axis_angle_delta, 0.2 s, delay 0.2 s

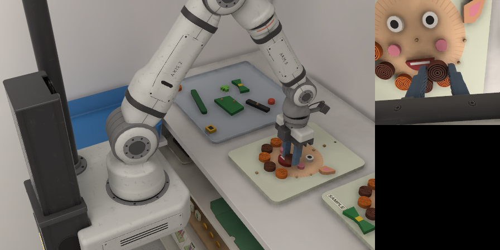R 496 -74 900, 0 1 -100, 0 -100 -1, 32. Base. Camera -240 -937 1808, 35 73 -58, 89 -45 -3

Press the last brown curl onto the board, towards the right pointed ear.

position: -0.7 -4.1 -1.1; rotation: -0.07 -0.07 -0.99 3.6; gripper: 0.0
base: 0.0 0.0 0.0
